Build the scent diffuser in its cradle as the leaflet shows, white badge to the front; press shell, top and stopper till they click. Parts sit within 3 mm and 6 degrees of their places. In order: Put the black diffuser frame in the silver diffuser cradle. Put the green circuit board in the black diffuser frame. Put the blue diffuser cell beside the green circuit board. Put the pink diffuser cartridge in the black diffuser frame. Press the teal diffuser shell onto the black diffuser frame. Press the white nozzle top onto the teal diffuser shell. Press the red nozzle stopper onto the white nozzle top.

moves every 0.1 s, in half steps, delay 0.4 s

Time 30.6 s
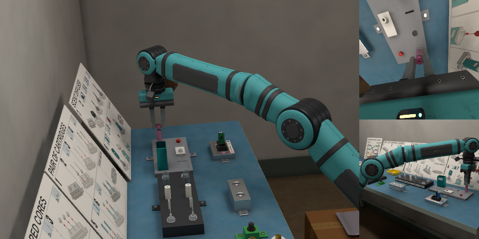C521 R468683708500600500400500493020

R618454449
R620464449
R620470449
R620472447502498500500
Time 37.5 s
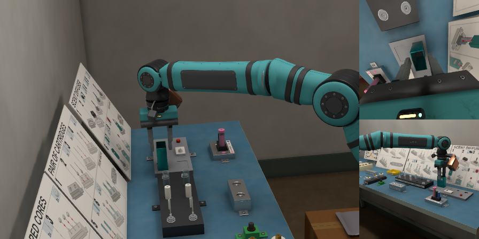C521 R471685663500600500400500493044

hold
R502496498500500500474
hold
hold
hold
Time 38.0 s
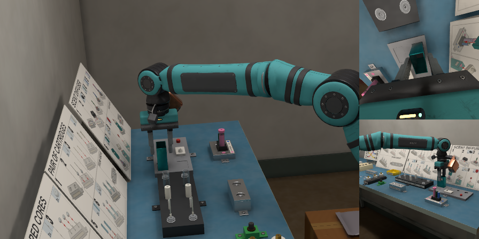C521 R471687663500600500400500493044

R502490498
R502480498
R510466503
R523454510
R548446523
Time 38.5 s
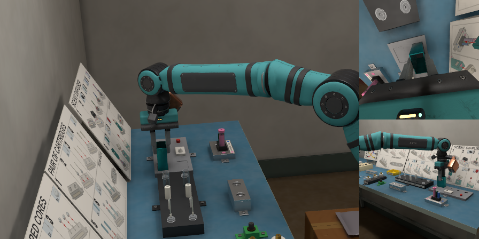C521 R471687663500600500400500493029

R574440537
R593440549500498500500
R602444553
R608446556
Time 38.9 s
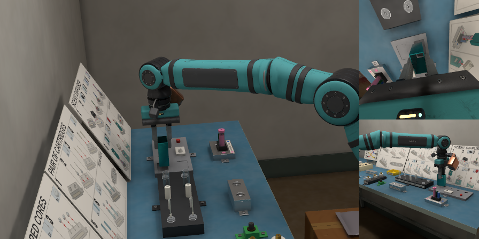C521 R475681665500600500400500493029

R610450557
R610452557
R612456557
R606464555
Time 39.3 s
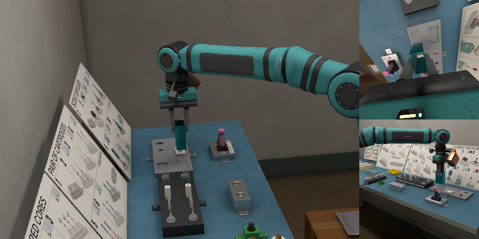C521 R488673672500600500400500492029

R592472548
R571484536
R546500522
R527510512500498500500
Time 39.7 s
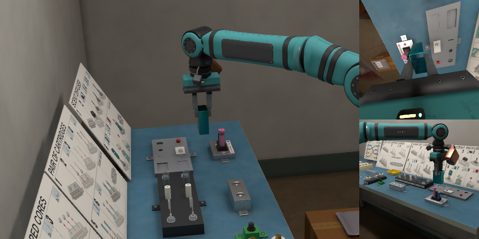C521 R507666682500600500400500492029

R512512503
R504506498
R502502498502500500500
hold
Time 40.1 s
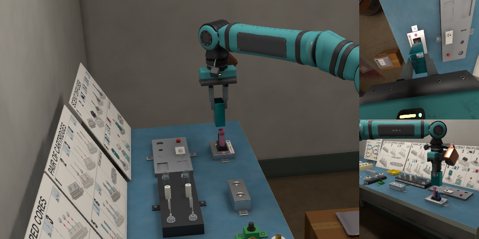C521 R518664689500600500400500492029

hold
hold
R500502496
R500512496
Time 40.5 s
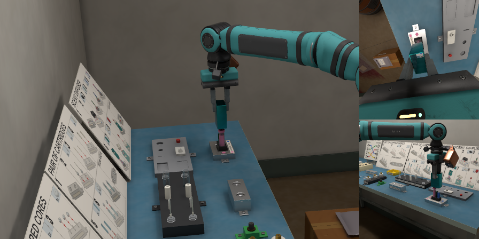C521 R519666689500600500400500491029

R500528496
R500542498
R502550498
R502552498
R502542498
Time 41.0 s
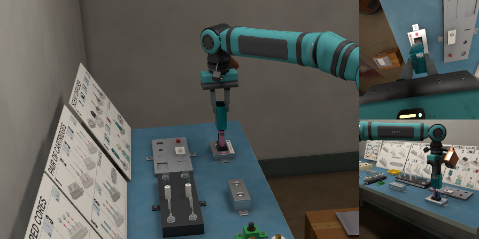C521 R519667689500600500400500491029

R502530496
hold
R502504496
hold
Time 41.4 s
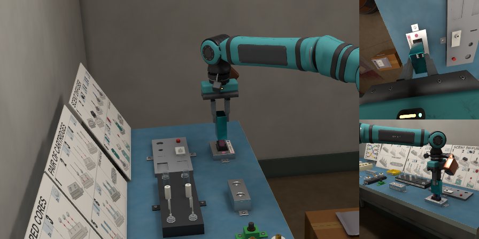C521 R519676689500600500400500491029

hold
hold
R500498498
R500502500
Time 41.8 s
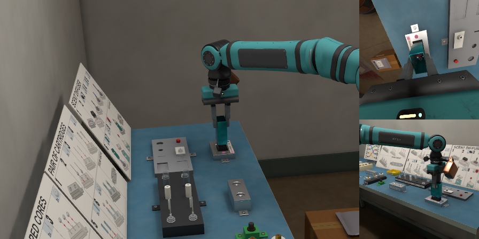C521 R519679689500600500400500491029

R500506500
R502508500500502498500
R502508498
R502510498
R502510498
R502510498
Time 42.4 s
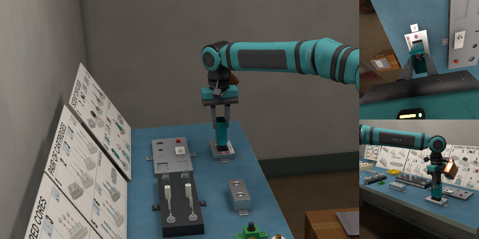C521 R519680689500600500400500491029

R502510498
R502510498
R502510498
R500510498
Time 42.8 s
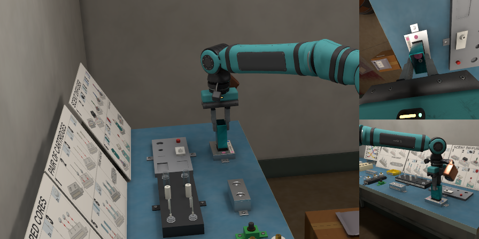C521 R519683689501600500400501492029

R500512498
R500512498
R502514498
R502518498
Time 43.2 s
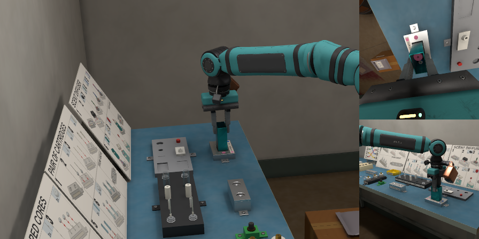C521 R519685689501600500400501492029

R502522498
R500526498
R500530498
R500534498
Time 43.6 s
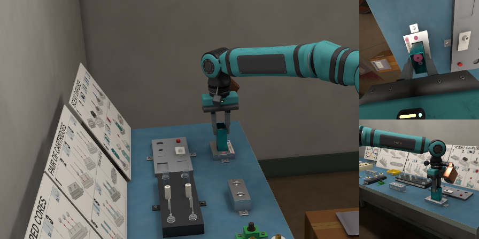C521 R519685689501600501400501492029

R500538498
R500498498500500500500
hold
hold
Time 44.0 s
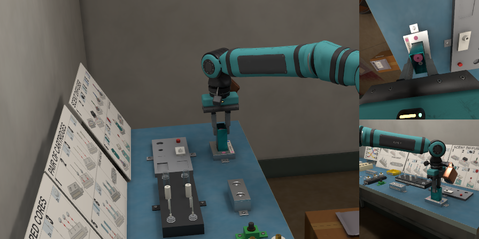C521 R519686689500600501400500492029

hold
hold
hold
hold
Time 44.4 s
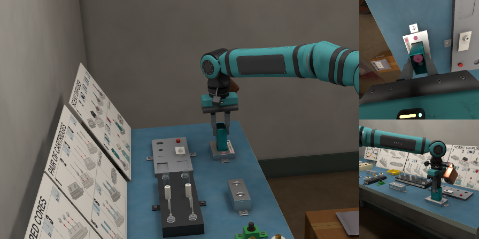C521 R519686689501600500400501493029

hold
hold
hold
hold
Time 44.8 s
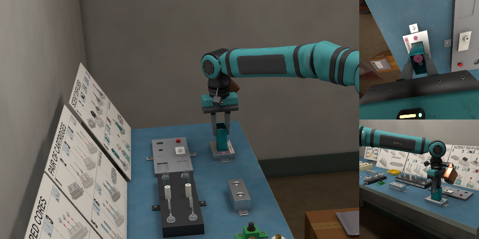C521 R519686689500600501400500492029

R502496498500500500515
hold
hold
hold
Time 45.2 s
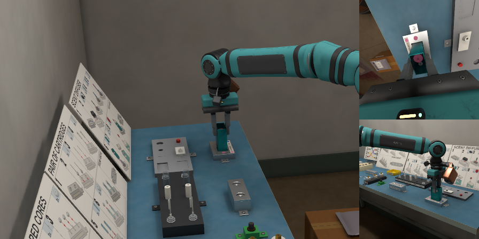C521 R519686689500600501400500492029

R502490498
R502472498
R498452498
R492430497
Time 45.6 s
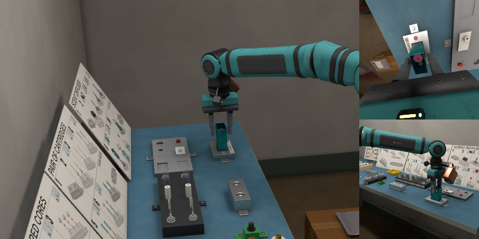C521 R519686689501600501400501492044

R474428496
R442448494
R412482492
R394514491
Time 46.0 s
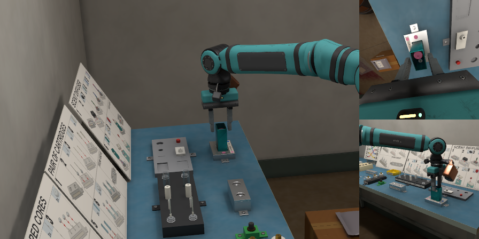C521 R518680689501600501400501492044

R391534488500500502500
R397550489
R407558489
R426562493
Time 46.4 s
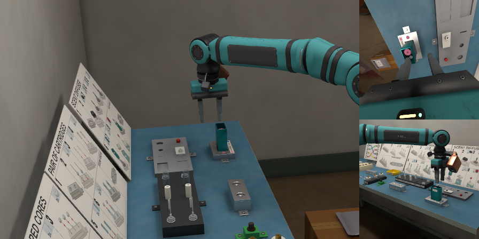C521 R508674688501600501400501492044

R448556494
R470546494
R486532497
R494522498
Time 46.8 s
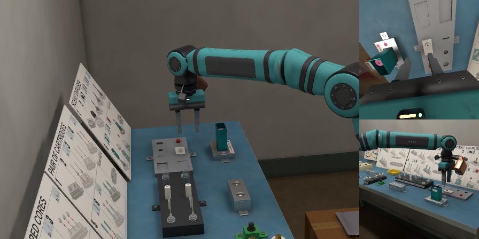C521 R491683687500600501400500492044

hold
hold
R502498498
hold
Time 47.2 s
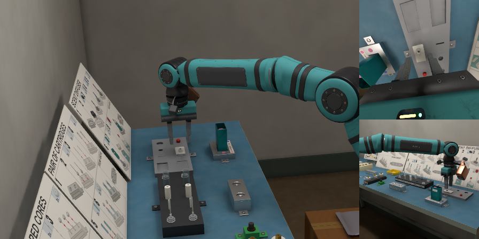C521 R485691687500600500400500492044

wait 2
R500508498
R500518498
R500526498
R502526498
R502520496
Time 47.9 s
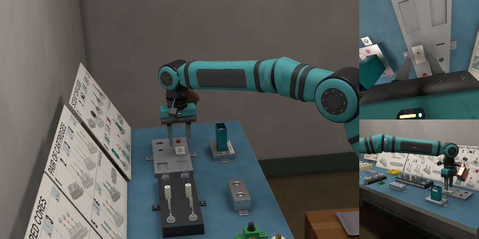C521 R485692687500600500400500492044

R502512498
R502504498
R502500498
hold
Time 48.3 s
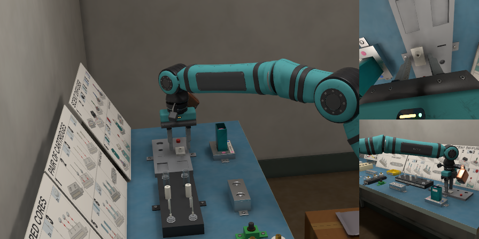C521 R485697687500600500400500492044

hold
R500496498500502500474
hold
hold
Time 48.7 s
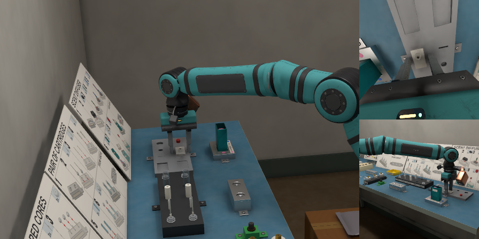C521 R485698687500600500400500492044

hold
R502496498
R502488498
R504476498500498500500
R510456499
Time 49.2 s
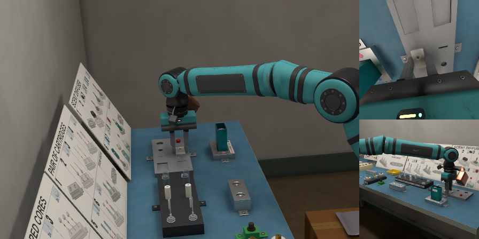C521 R485698687500600500400500493029

R520440499
R540426501
R560420502
R580420504
R590426505
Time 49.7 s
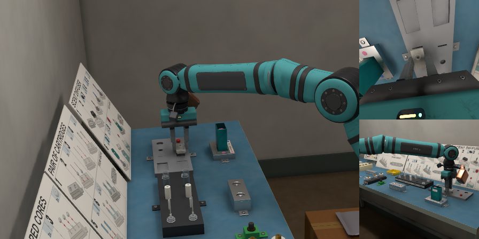C521 R486694687500600500400500492029

R598436505
R602446505
R596460503
R582478502
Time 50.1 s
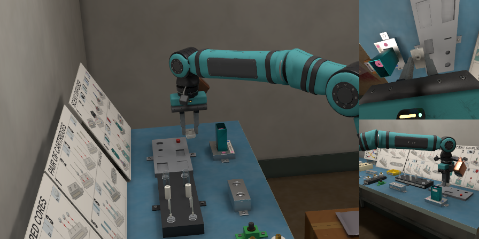C521 R498680687500600500400500492029

R560494502
R540506501
R524510500
R510508499
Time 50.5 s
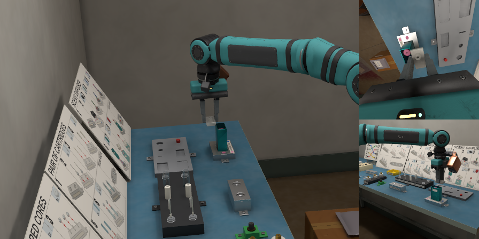C521 R512673688499600500400499492029

hold
hold
hold
hold
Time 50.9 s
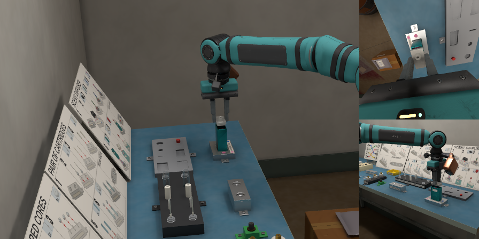C521 R519675689500600500400500492029

R502498496
R502502496
R502506498
R502508498
R502510498
R502510498
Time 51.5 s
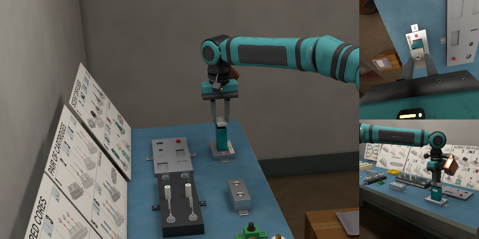C521 R519675689500600500400500492029

R502510498
R502512498
R502512498
R500518498
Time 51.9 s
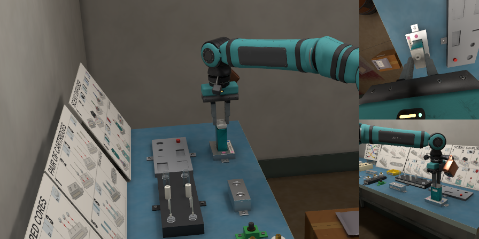C521 R519678689500600500400500492029

R500522498
R500526498
R502530498
R502534498
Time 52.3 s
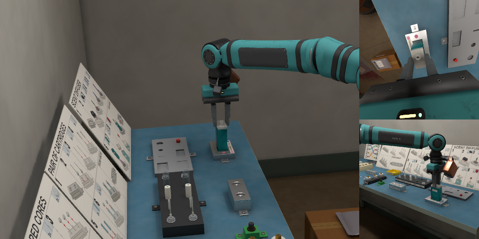C521 R519678689500600501400500492029

R502536498
R500536498
R500498498500500500500
hold
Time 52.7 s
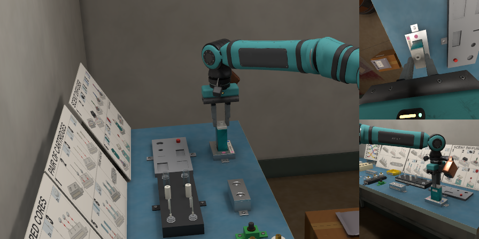C521 R519678689499600501400499492029

hold
hold
hold
R502498498
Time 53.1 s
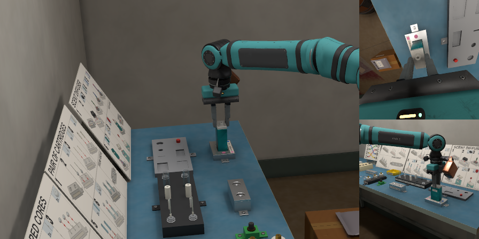C521 R519679689500600501400500492029

R502498498500500500511
hold
hold
hold
R502492498
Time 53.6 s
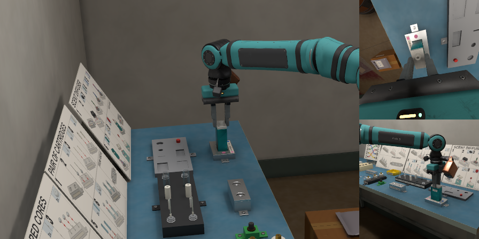C521 R519679689499600501400499492029

R500478498
R496460502
R477448510
R454450523
R427476537
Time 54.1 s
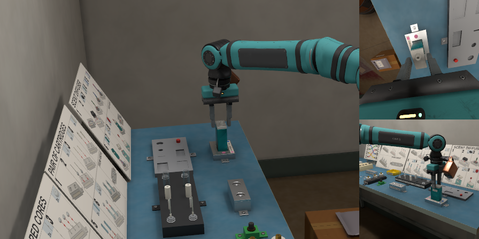C521 R519678689500600501400500492040

R409506548
R402534552
R404552551
R411564546
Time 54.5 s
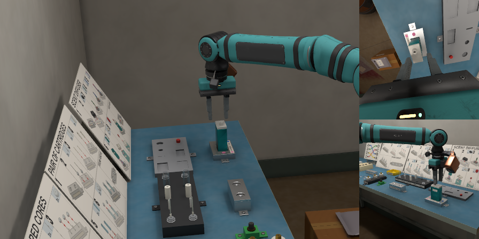C521 R514671692499600501400500492040

R417568542
R429568535
R444562528
R463548519
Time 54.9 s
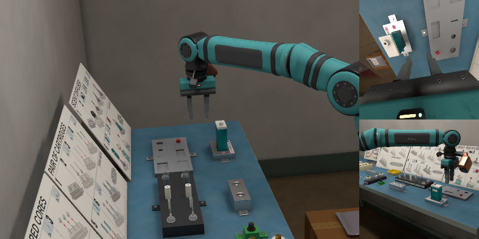C521 R500675699500600501400500492040

R477536510
R490522505
R496514502
hold
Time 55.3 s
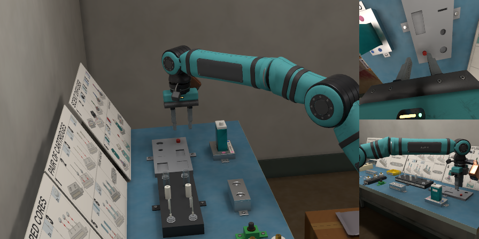C521 R487687706500600501400500492040

hold
hold
hold
R502512496498500500488
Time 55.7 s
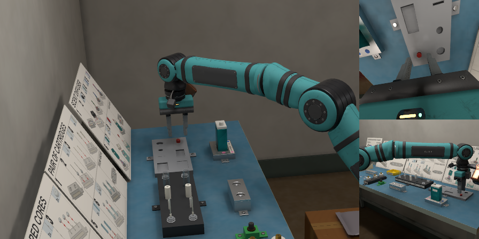C521 R484693708500600501400500492040

R502526496
R502530498
R502522498
R502510498
hold
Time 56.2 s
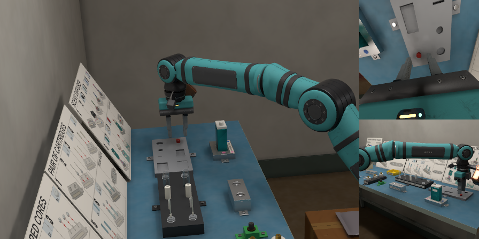C521 R484694708500600501400500492034

hold
hold
hold
R502496498500500500472
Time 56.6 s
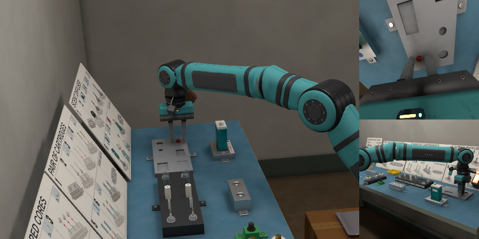C521 R484698708500600500400500492028

hold
hold
hold
R502490498
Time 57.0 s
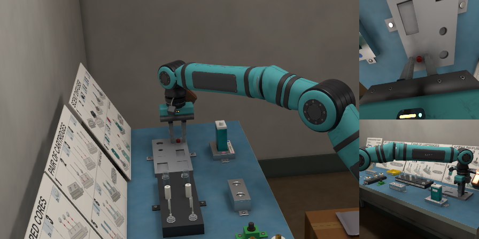C521 R484699708500600500400500492024

R502480498
R506462494
R517442487
R536422477
R559408463
